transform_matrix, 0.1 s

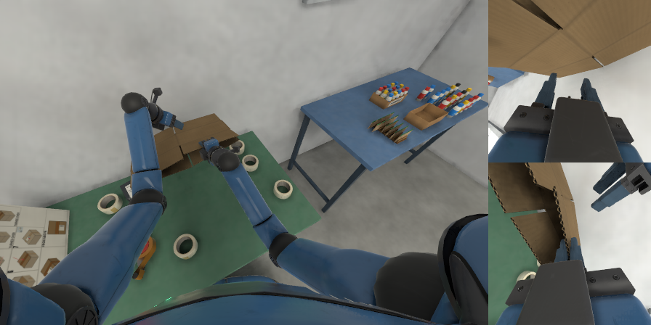R 655 128 402, 77 49 -41, 39 14 91, 7. L 750 251 440, 51 -23 -83, 40 91 0, 50. Base. Camera 119 -7 977, 60 -4 -80, -7 -100 0
right matrix: -0.504 0.389 0.771 0.655 0.860 0.144 0.489 0.128 0.079 0.910 -0.407 0.402; gripper: 0.007
left matrix: -0.759 0.405 0.510 0.750 0.334 0.915 -0.229 0.251 -0.559 -0.003 -0.829 0.440; gripper: 0.050
base: 0.000 0.000 0.000

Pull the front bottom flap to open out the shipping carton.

right matrix: -0.505 0.375 0.778 0.645 0.860 0.138 0.492 0.129 0.077 0.917 -0.392 0.409; gripper: 0.000
left matrix: -0.753 0.404 0.519 0.740 0.333 0.915 -0.229 0.252 -0.567 0.000 -0.823 0.447
base: -0.048 0.001 0.028
